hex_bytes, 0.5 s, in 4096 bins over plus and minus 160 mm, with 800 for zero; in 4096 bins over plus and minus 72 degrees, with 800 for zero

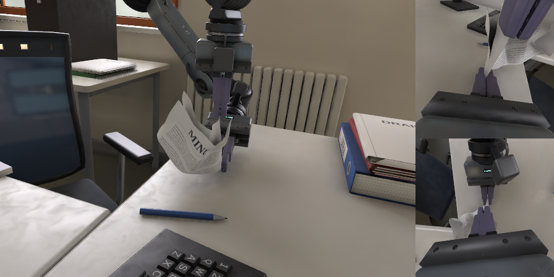R 35 159 564, 2 100 1, 100 -2 -5, 1. L 44 265 556, -18 42 -89, -98 0 19, 6. Base. Camera 291, 3 36 93, 100 -7 0

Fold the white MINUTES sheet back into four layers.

7F37FE7F4800800800FFF800800800800800800EDC800800800
